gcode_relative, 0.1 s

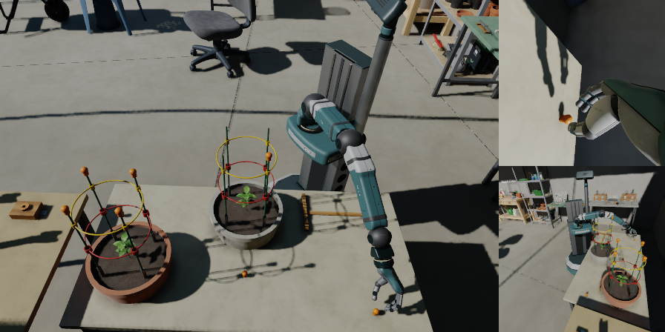R 305 764 697, 50 16 -85, -31 95 0, 34, tips 15 23 124, 24 72 125, 6 71 125. Base. Camera 994 978 1911, -37 -60 -71, -86 51 2

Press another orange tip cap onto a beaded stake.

G91 G1 X4.9 Y1.8 Z-8.5 A0.0 B-0.1 C-0.6 S33.7
